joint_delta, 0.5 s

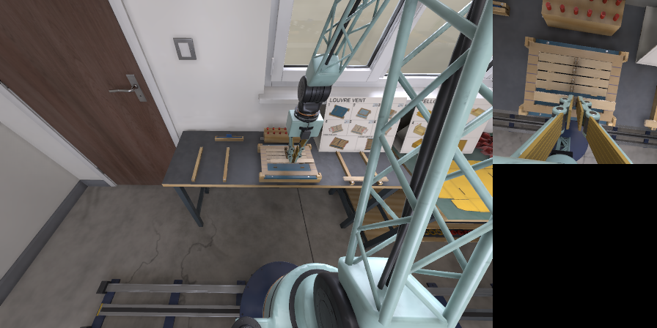R joints 1 28 129 -3 23 2, 599 -21 107, 0 -2 -100, -1 -100 2, 9. Torso joints 13. Base. Head 0 50. Camera 57 210 707, 64 0 -77, 0 -100 0

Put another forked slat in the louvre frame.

R494521506527472482491 B500500500
